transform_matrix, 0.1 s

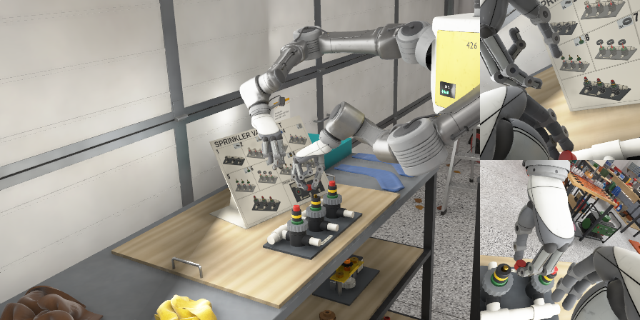R 564 -295 225, -1 0 -100, 11 99 0, 45, tips 14 20 134, 25 81 135, 7 81 135, -11 43 71. L 498 -197 169, 1 0 -100, -82 57 -1, 10, tips 16 -38 134, 26 -66 135, 7 -61 135, -12 -47 60. Base. Camera 1190 1162 741, -32 -90 -30, -93 35 -7
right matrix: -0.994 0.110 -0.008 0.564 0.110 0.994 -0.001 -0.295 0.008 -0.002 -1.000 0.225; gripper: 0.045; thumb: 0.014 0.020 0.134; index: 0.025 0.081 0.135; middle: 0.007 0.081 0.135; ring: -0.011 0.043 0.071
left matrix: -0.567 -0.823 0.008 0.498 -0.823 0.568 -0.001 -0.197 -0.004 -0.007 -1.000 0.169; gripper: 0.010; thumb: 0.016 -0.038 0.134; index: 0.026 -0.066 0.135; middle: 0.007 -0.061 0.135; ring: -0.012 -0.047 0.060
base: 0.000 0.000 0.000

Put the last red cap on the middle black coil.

right matrix: -0.981 0.196 0.003 0.586 0.196 0.981 0.003 -0.270 -0.002 0.004 -1.000 0.222; index: 0.025 0.081 0.136; middle: 0.007 0.082 0.135; ring: -0.011 0.043 0.072
left matrix: -0.569 -0.822 0.001 0.489 -0.822 0.569 0.003 -0.200 -0.003 0.000 -1.000 0.167; gripper: 0.000; thumb: 0.016 -0.048 0.131; index: 0.025 -0.059 0.133; middle: 0.006 -0.058 0.134
